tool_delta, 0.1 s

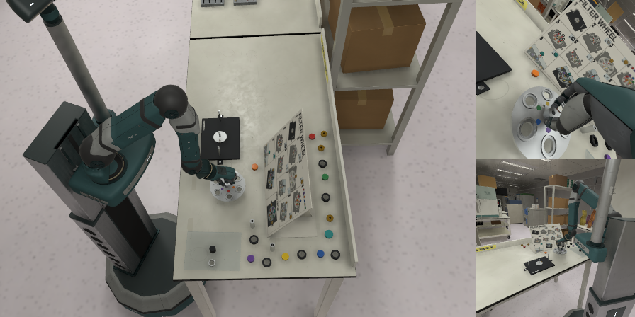R -133 1593 856, 0 100 0, 99 0 13, 8, tips 14 31 124, 16 63 125, 7 44 64. Base. Camera 2565, -5 85 52, 100 6 0

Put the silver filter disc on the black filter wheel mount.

R544498470500500488492t502515495i501485495m500500499 B500500500
